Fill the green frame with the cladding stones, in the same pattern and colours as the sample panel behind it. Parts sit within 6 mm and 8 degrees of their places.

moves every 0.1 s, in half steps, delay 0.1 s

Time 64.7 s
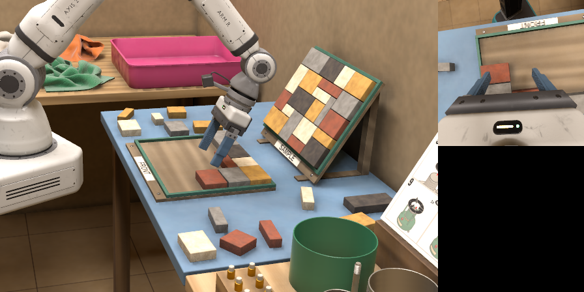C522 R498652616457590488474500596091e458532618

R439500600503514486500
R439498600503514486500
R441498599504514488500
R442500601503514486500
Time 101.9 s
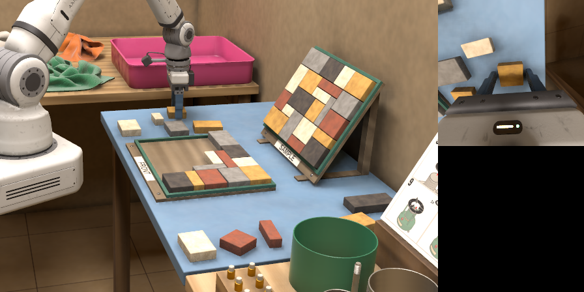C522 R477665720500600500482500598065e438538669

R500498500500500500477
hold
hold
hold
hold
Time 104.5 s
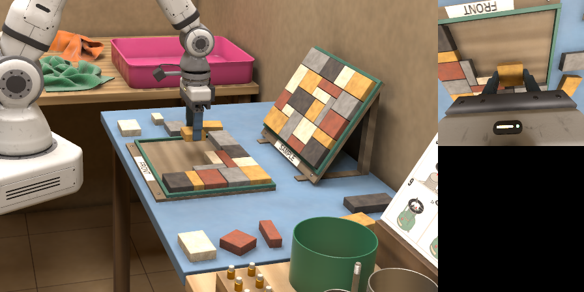C522 R491651640499600502470498595050e436519624

R509516445497498499500
R505512473
hold
hold
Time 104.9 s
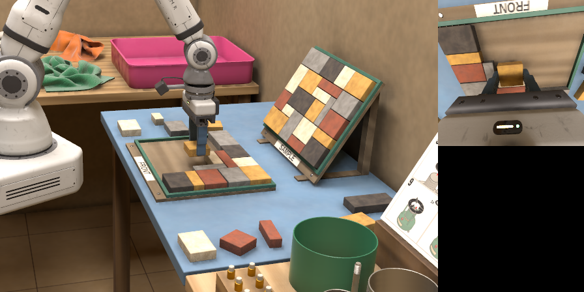C522 R493654627500600501469499595050e439520620

hold
R502512499
R502526499
R502532499
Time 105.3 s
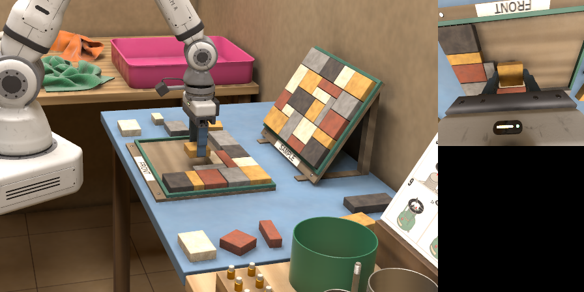C522 R493655627500600500468499595050e440521620

R500530500
R502522499
R503514501
R503506501
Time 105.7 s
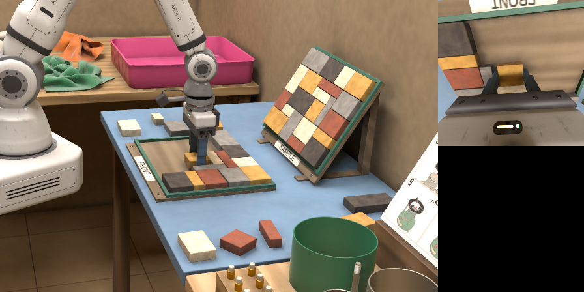C522 R494662627500600500469499595050e445524620

R503504501500500500510
R500502500498500501504
R500500500
hold
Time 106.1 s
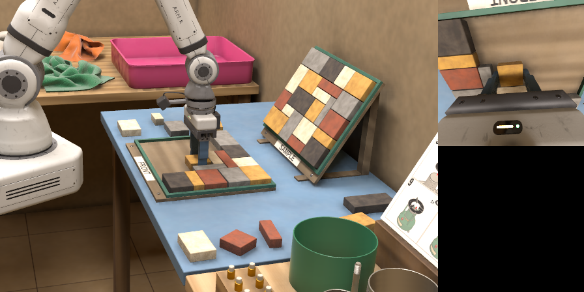C522 R494663627500600500469500595054e446524621

R500498500
R498488501485500495500
R498476501473500491500
R500480500478500491500
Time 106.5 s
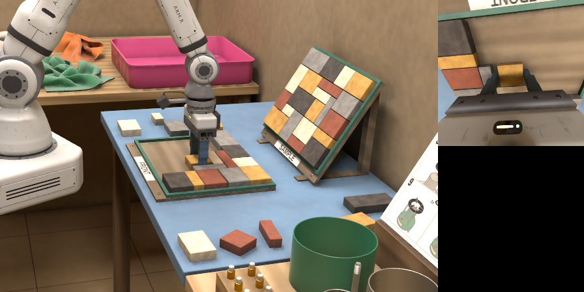C522 R494662627500600496469504595054e445524622

R504492492
R505500485
R504500483
R503500486
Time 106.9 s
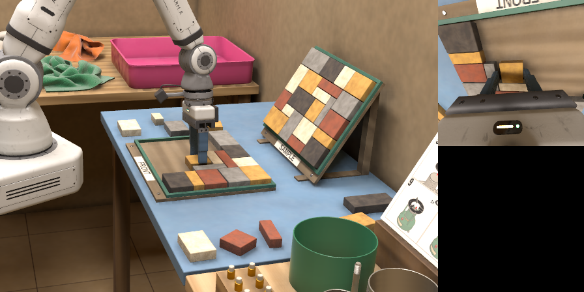C522 R494659626504599486469514594054e443522624

R503500490
hold
R501500497
hold
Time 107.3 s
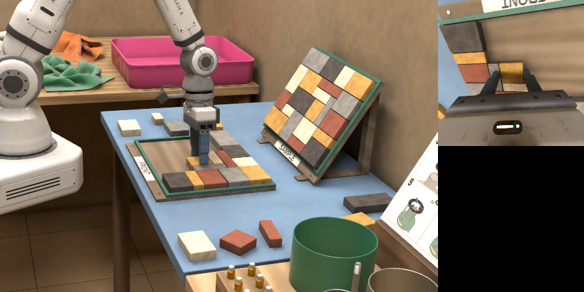C522 R495659624504599486469514594054e443523623

hold
hold
R500480500
R496462506500500500537
R472458534503500501500
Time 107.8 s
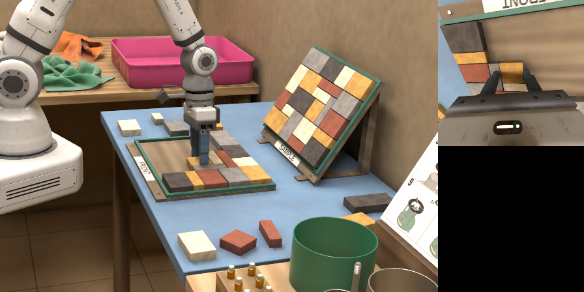C522 R495657624504599486469514594054e440521622

R448470567505500502500
R434484587505500502500
R428494591505500502500
R425498595507502502500
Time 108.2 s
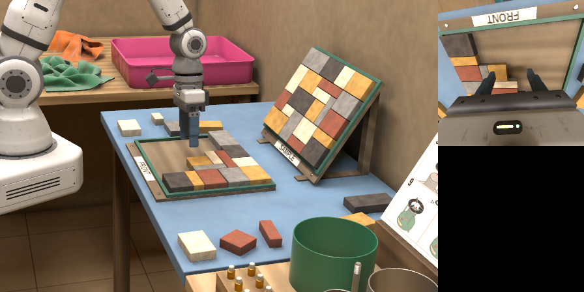C522 R486652635504599489469512594074e432518625

R425500595508502504500
R425500595508500504500
R426502594508500504500
R425502597508502504500
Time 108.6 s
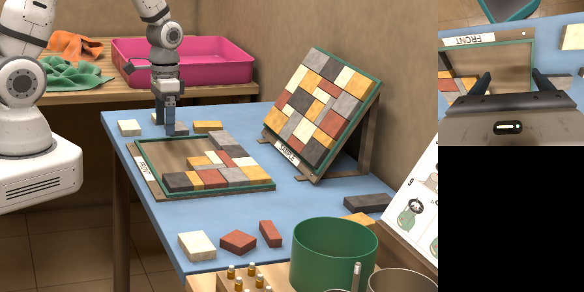C522 R469651657502600493469507595091e423516633

R425504595508502504500
R426510594508500504500
R431516588507500502500
R445520570507500502500
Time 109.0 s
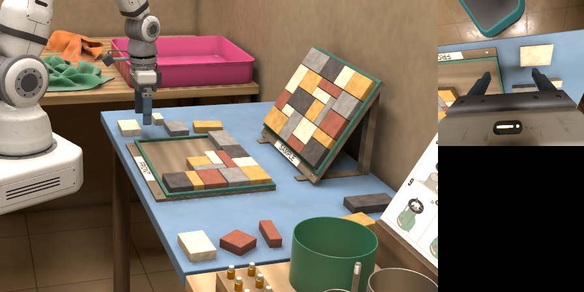C522 R455652673501600497470504595091e419516639

R463520548
R481512524
R495506508503502501500
hold
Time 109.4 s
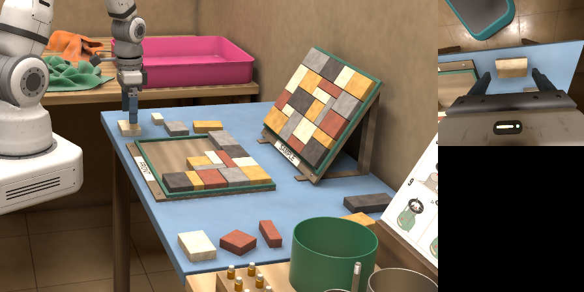C522 R447656684500600499470501595091e418518645

hold
R500514500
R500528500
R500538500
